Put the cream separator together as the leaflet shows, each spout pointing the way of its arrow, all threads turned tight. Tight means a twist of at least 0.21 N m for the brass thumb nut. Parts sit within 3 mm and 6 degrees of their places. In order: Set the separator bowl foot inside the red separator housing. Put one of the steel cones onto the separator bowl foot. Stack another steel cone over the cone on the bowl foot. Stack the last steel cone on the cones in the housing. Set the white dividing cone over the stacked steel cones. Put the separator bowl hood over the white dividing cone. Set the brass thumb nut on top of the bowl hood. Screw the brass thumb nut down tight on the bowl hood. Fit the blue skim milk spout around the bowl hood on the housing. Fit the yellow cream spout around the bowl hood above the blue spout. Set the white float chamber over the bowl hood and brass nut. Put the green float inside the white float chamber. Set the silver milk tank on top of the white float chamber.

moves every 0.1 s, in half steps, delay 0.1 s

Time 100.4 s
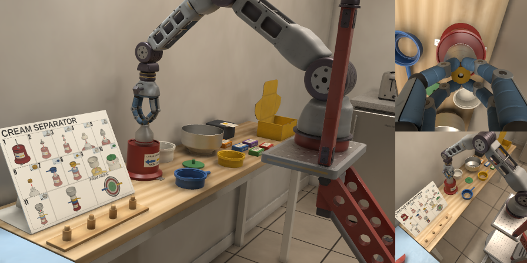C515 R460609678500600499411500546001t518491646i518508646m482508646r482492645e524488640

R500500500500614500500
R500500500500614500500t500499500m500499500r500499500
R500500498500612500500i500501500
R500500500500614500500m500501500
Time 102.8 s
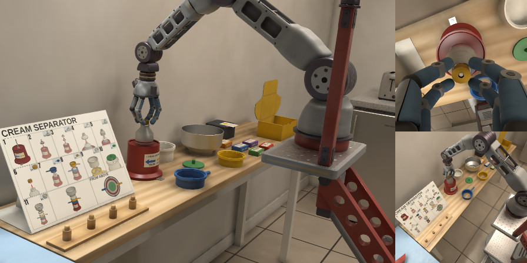C515 R460609678500600500568500573021t519482647i518519647m482519647r482481646e524488639

R500500500500388500500
R500500500500388500500
R500500500500386500500
R500500500500386500500
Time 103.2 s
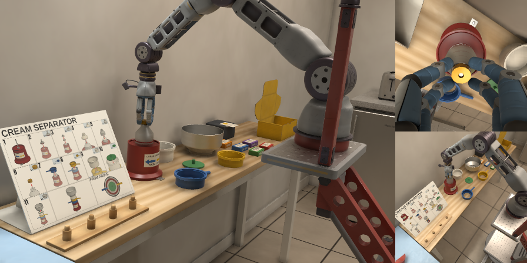C515 R460609678500600500492500600021t519482647i518519647m482519647r482481646e524488639

R500500500500386500500
R500500500500386500500
R500500500500388500500
R500500500500388500500
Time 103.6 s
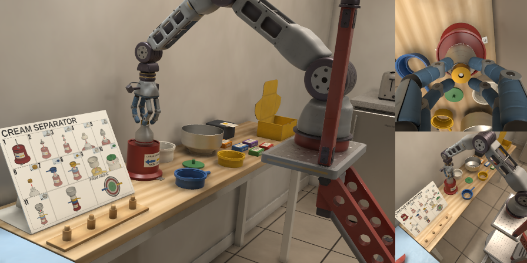C515 R460609678500600500421500561021t519482647i518519647m482519647r482481646e524488639

R500500500500386500500
R500500500500386500500
R500500500500388500500
R500500500500388500500
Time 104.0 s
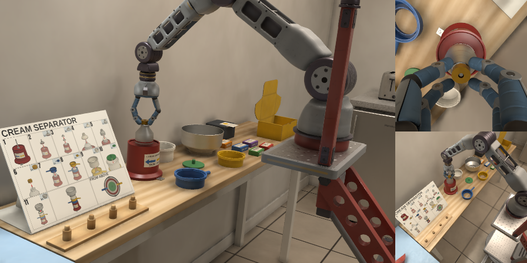C515 R460609678500600500401500483021t519482647i518519647m482519647r482481646e524488639

R500500500500386500500
R500500500500386500500
R500500500500386500500
R500500500500386500500
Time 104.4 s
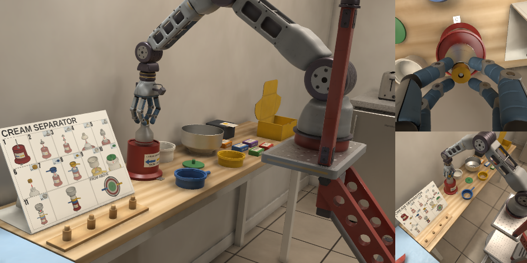C515 R460609678500600500446500416021t519482647i518519647m482519647r482481646e524488639

R500500500502388500500
R500500500502388500500t500502500i500498500m500498500r500501500
R500500500500386500500t500505500i500495500m500494500r500504500
R500500500500394500500t500505500
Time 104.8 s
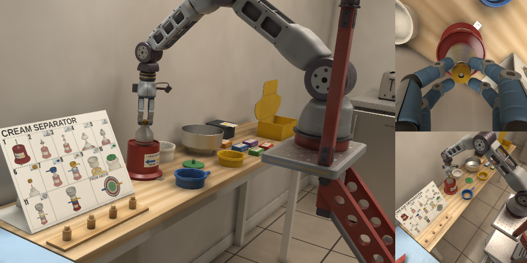C515 R460609678500600500525500403021t519482647i518519647m482519647r482481646e524488639

R500500500500432500500t500505500i500495500m500494500r500504500
Rt500504500i500495500m500495500r500504500
R500500500500496500500r500504500
Ri500497500r500504501
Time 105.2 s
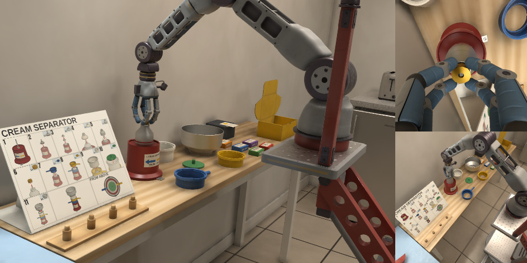C515 R460609678500600500569500428009t519488647i518513647m482512647r482486646e524488639

Rt500506498i500493498m500491497r500506498
Rt500510496i500487495m500485494r500512495
Ri500489495m500487494r500510495
Rt499505498i500493497m500492497r500505498
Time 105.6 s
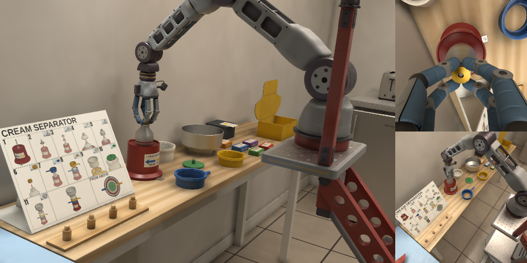C515 R460609678500600500569500428000t519493646i518508646m482507646r482491646e524488639

Rt499502499i500496498m500496498r500503499
Rt499501500i500498499m500498499r500501500
Rt499500500i500498499m500499499r500500499
Ri500499500m500499500r500499500
R500500500500524500500t499499500m500499500
R500500500500568500500i500499500m500500501r500499501
R500500500500600500500t500498500i500501500m500501500
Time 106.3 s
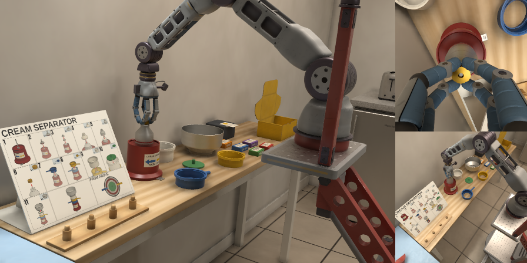C515 R460609678500600500559500419000t519492646i518508646m482508646r482491645e524488639

R500500500500612500500i500501500r500499501
R500500500500614500500
R500500500498614500500
R500502500498614500500t500502500i500499500m500497499r500501500
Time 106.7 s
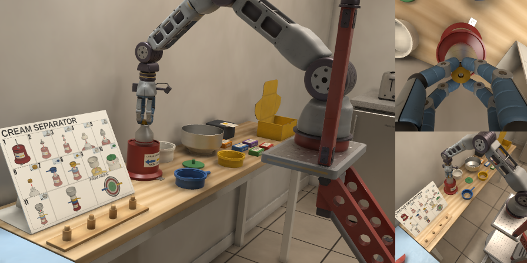C515 R460608678500600500482500402002t519490646i518508646m482509647r482490646e524488639

R500502502500614500500i500498499r500502499
R500500500500614500500i500497499m500496498
R500500500500614500500i500498499m500497498
R500500500500612500500i500499500m500498499r500500499
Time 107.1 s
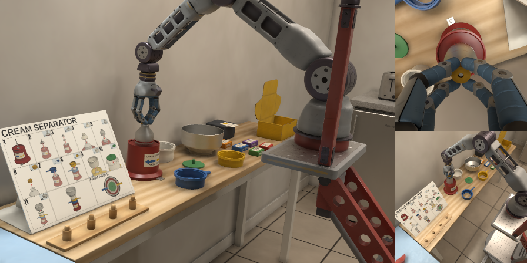C515 R460609678500600500415500447001t519491646i518508646m482509646r482490646e524488639

R500500500500612500500m500499500r500499500
R500500500500614500500t499500500i500501500
R500500500500614500500m500499500
R500500500500614500500
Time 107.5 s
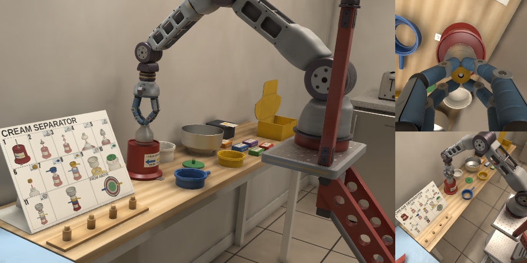C515 R460609678500600500404500526001t519491647i518508646m482509646r482490646e524488639

R500500500500614502500
R500500500500614502500r500499501
R502500500498614500500m500500499
R500500500498614500500
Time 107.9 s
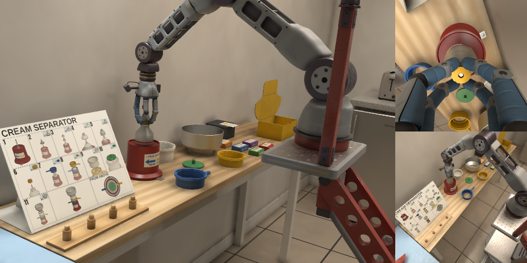C515 R460609678500600500454500589002t518491647i518509646m482509647r482490646e524488639

R500500500500612500500r500499500
R500500500500612500500m500499500
R500500500500614500500
R500500500500614500500
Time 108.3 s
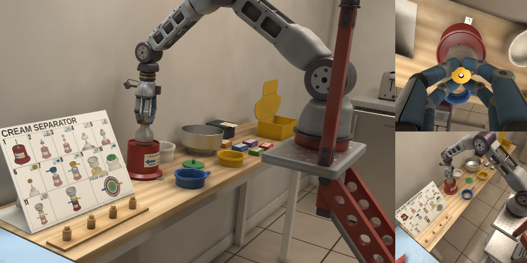C515 R460609678500600500534500594002t518491647i518509646m482510646r482489646e524488639

R500500500500614500500
R500500500500614500500
R500500500500614500500
R500500500500614500500t500499500i500501501m500500499
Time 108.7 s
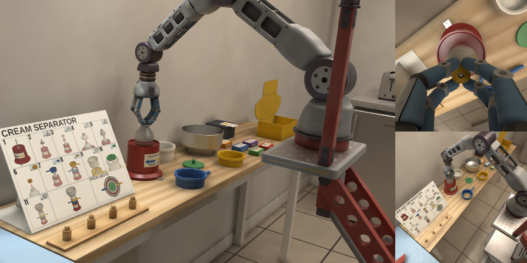C515 R460609678500600500593500538002t518491647i518509646m482510646r482489646e524488639

R500502500500612500500t500496500i500505501m500504500r500496500
R500500500500588500500t500492500i500508501m500507501r500493501
R500500500500546500500t500492500i500509501m500508501r500493501
Ri500508500r500495500
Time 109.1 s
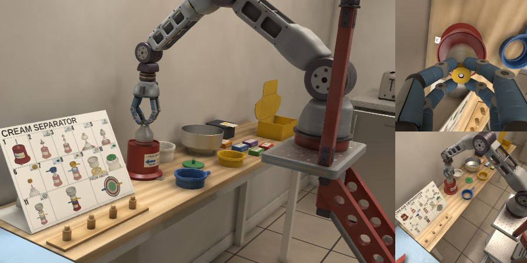C515 R460609678500600500595500470012t518485647i518513647m482514647r482485646e524488639

Ri500504500
R500500500500474500500r500499500
R500500500500430500500
R500500500500398500500
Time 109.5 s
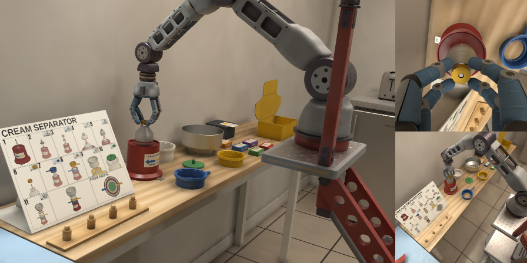C515 R460609678500600500598500481021t518482647i518519647m482518647r482482646e524488639

R500500500500388500500
R500500500500388500500
R500500500500388500500
R500500500500386500500
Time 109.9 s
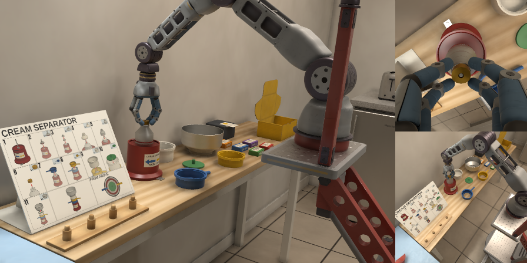C515 R460609678500600500582500558021t518482647i518519647m482518647r482481647e524488639

R500500500500386500500
R500500500500386500500
R500500500500386500500
R500500500500388500500
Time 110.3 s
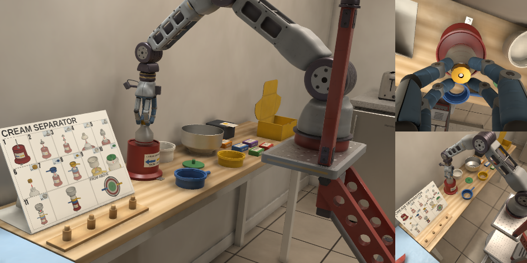C515 R460609678500600500512500599021t518482647i518519647m482518647r482482647e524488639

R500500500500388500500
R500500500500386500500
R500500500500386500500
R500500500500386500500
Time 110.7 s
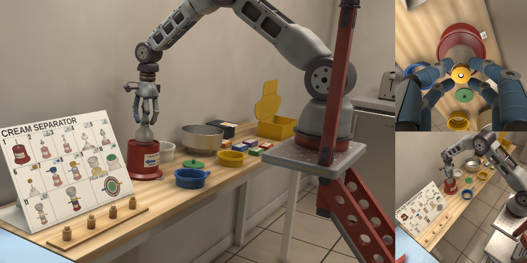C515 R460609678500600500435500576021t518482647i518519647m482518647r482482647e524488639

R500500500500388500500
R500500500500388500500
R500500500500386500500
R500500500500386500500
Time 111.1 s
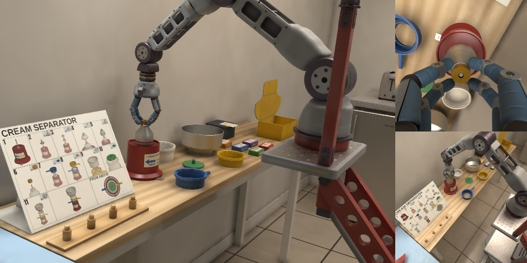C515 R460609678500600500400500504021t518482647i518519647m482518647r482482647e524488639

R500500500500386500500
R500500500500386500500
R500500500500388500500
R500500500500388500500
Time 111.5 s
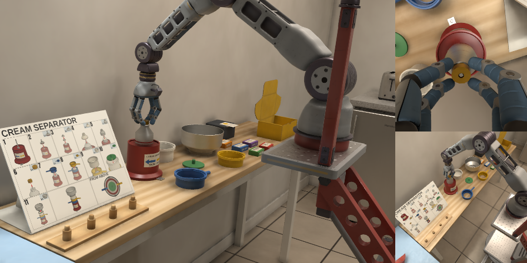C515 R460609678500600500430500429021t518482647i518519647m482518647r482482647e524488639

R500500500502386500500
R500500500502386502500
R500498500500386500500
R500500500500388500500t500504500i500496500m500496500r500504500
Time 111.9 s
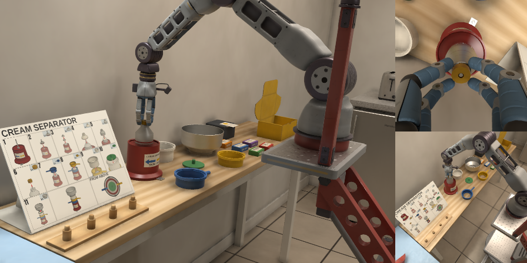C515 R460609678500600500505500400021t518482647i518519647m482518647r482482647e524488639

R500500500500388500500t500505500i500495500m500494500r500505500
R500500500500412500500t500505500i500495500r500505500
R500500500500454500500t500505500i500495500m500494500r500505500
Rt500502499i500497499m500496498r500503499
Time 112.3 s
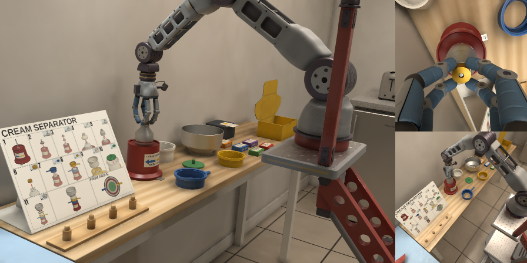C515 R460609678500600500568500426011t518487647i518514647m482513647r482486647e524488640

Rt500506498i500491497m500490496r500509497
Rt500511495i500485493m500484492r500516493
Rt500509497i500488495m500487495r500512495
Rm500490496
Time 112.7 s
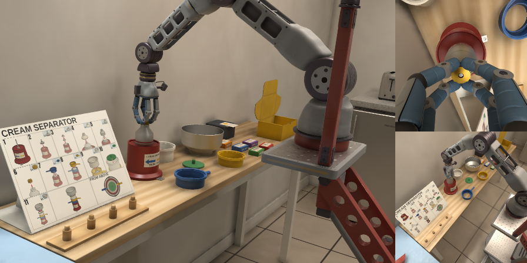C515 R460609678500600500569500428000t519492645i518507644m482506644r482493645e524488639

Rt500504498i500493497m500493497r500507497
Rt500503499i500494498m500494498r500506498
Ri500496498m500495498r500505498
Rt499502500i500496499m500496499r500504499
R500498502500524500500i500497499m500497499r500503499
R500500502500564500500t499501499m500498499
R500500500500594500500t500501499i500498499m500498499r500502499
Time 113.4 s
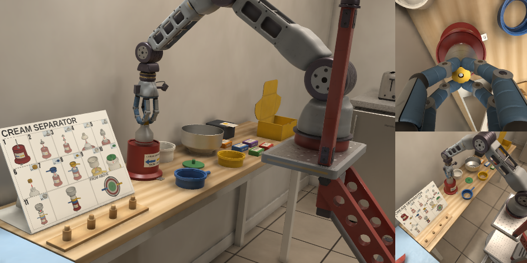C515 R460609678500600500559500420000t519492646i518508645m482507645r482493645e524488639

R500500500500604500500t500501500i500498500
R500500500500604500500t500501500i500499500m500499500r500501500
R500500500500604500500i500498500m500498500
R500500500500606500500i500499500m500499500r500501500
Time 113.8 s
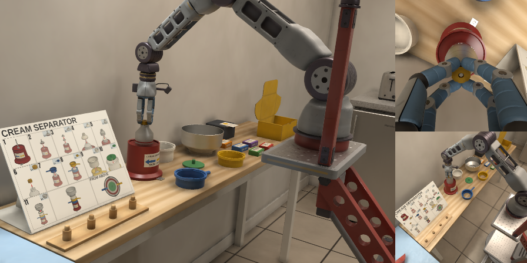C515 R460609678500600500489500401000t519492646i518508646m482508646r482493645e524488639

R500500500498606500500t499500500r500501500
R500500500498606500500i500501500m500500499r500499500
R500502500500606500500m500501500
R500502500500606500500
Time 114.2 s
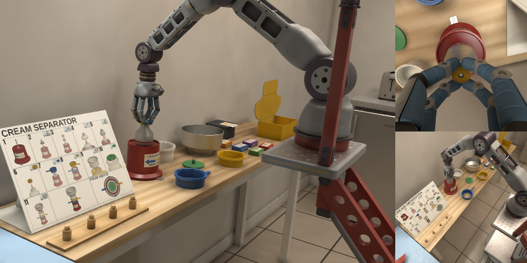C515 R460609678500600500423500437000t519492646i518508646m482508646r482493646e524488639

R500500500500604500500t500499500
R500500500498604500500r500499501
R500500500498606500500
R502502500500606500500t500501500
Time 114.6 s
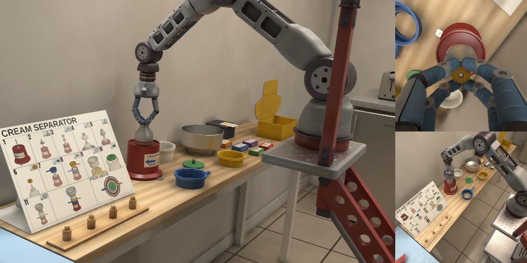C515 R460609678500600500400500508001t519491646i518508646m482508646r482492646e524488639

R500502500500606500500i500499500m500498500r500501500
R500500500500606500500t500502500m500496499
R500500500500606500500m500498500
R500502500500604500500i500500501m500498500r500499500
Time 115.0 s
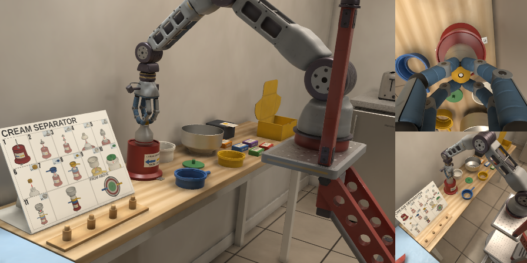C515 R460609678500600500434500575001t519491647i518508646m482509646r482493646e524488639

R500502500500606500500i500501500
R500500500500606500500t500501500i500502501
R500500500500606500500i500503501r500497501
R500500500500584500500
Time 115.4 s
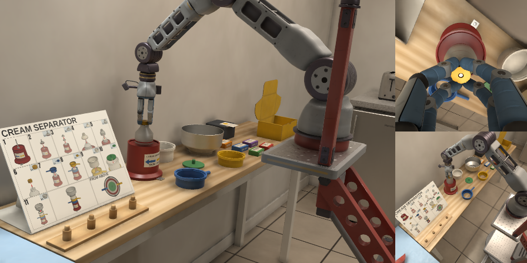C515 R460609678500600500504500600000t519490647i518506645m482509647r482494645e524488639

R500500500500542500500
Ri500505502m500497499
R500500500500504502500
hold
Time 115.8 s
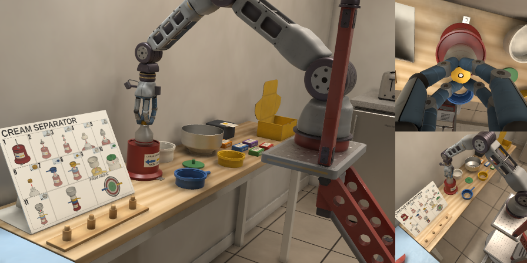C515 R460609678500600500531500595000t519490647i518505645m482510647r482495645e524488639

hold
R500500500500538500500m500498499
R500500500498570500500
R500500500498556500500r500495502
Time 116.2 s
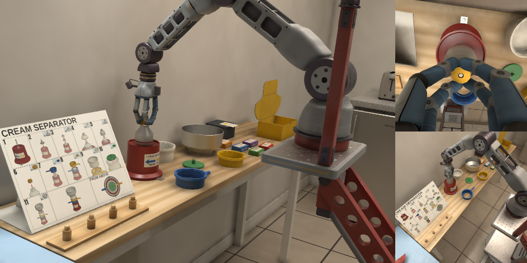C515 R460609678500600500547500589000t519490647i518505645m482510647r482496645e524488639

R500500500500524500500m500497499
hold
hold
R500500500500490500500
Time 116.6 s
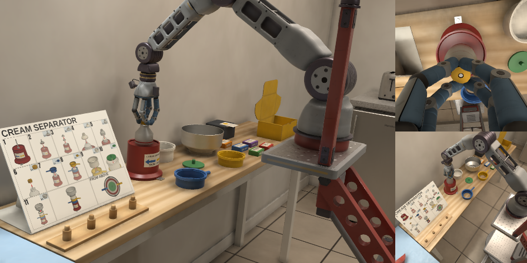C515 R460609678500600500560500580000t519490647i518505645m482510647r482496645e524488639

R500500500500476500500t500501499i500504501m500498499r500496501
R500500500500482500500i500501500m500499500r500499500
Rt500499500i500499500m500501500r500501500
Ri500499500r500500499
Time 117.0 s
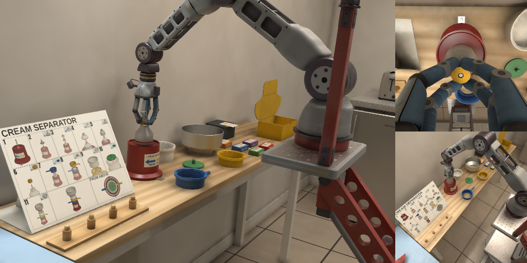C515 R460609678500600500549500587000t519490647i518506645m482510647r482494645e524488640

Rt500498501i500501500m500502500r500499500
Rt500498500m500502500
Rt500496500i500504500m500504500r500496500
Rt500494500i500510501m500506500r500490501
Rt500492499i500516501m500508499r500484501
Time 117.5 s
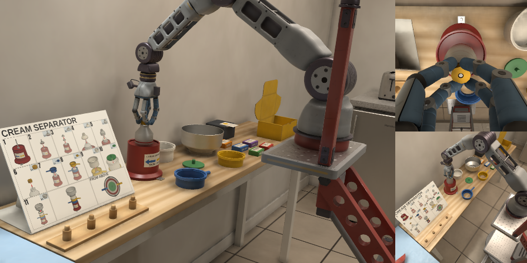C515 R460609678500600500550500587004t519486647i518506644m482513647r482494644e524488640

Ri500519502r500481502
R498498500500500500500i500515502m500504500r500481503
Rt499499500i500503501r500494501
Ri500498500r500502500
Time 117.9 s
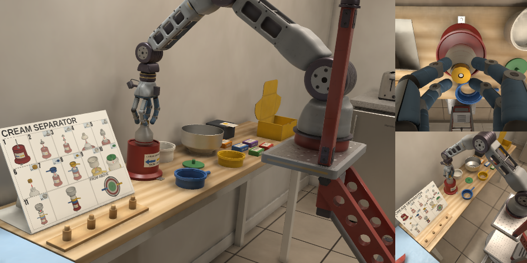C515 R460609678500600500549500587029t519479646i518524646m482520646r482476646e524488639

Rt500501500i500496500r500505500
Ri500497500
hold
hold
R504494498500492500500t500498500i500502500m500502500r500498500
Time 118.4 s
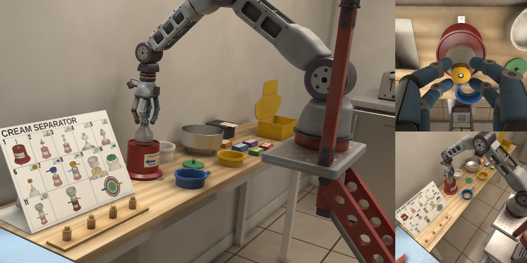C515 R460609678500600500549500587024t519480646i518520646m482520647r482480646e524488640

R508486495500484500500t500494500i500506500m500505500r500495500
R513478493500474500500t500491500i500509500m500509500r500491500
R515476491500466500500t500489500i500511500m500511500r500489500
R519474490500460500500t500489500i500511500m500512500r500488500
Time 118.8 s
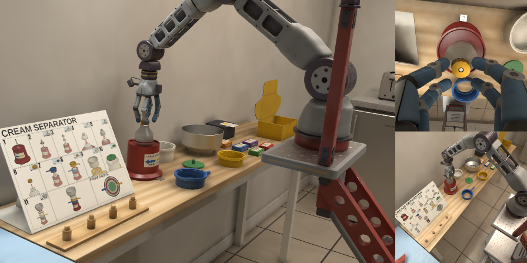C515 R461606677500600500540500592034t519475646i518525647m482525647r482475646e526485639

R519474490500456500500t500489500i500512500m500512500r500488500
R521478490500454500500t500489500i500512500m500512500r500488500
R521482490500454500500t500489500i500512500m500512500r500488500
R521484490500456500500t500489500i500512500m500512500r500488500
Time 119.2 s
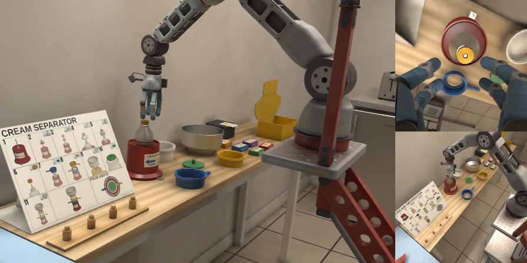C515 R465601675500600500509500600061t519461647i518538647m482538647r482462647e529479637

R523488490500456498500t500489500i500512500m500512500r500488500
R523492490500454498500t500489500i500512500m500512500r500488500
R523498490500454500500t500488500i500512500m500512500r500488500
R521502490500456500500t500487500i500512500m500511500r500488500
